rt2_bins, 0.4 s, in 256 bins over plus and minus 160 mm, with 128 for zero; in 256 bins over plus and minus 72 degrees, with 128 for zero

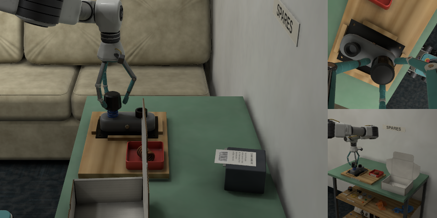R 541 -18 123, 0 0 -100, -99 14 0, 64, tips 0 -38 199, 33 19 199, -33 19 199. Base. Camera 557 -1605 862, 9 90 -44, 100 -9 1

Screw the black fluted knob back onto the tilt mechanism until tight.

0 128 129 128 128 128 206 171 128 132 128 125 126 128 131 125 128 128 128 128
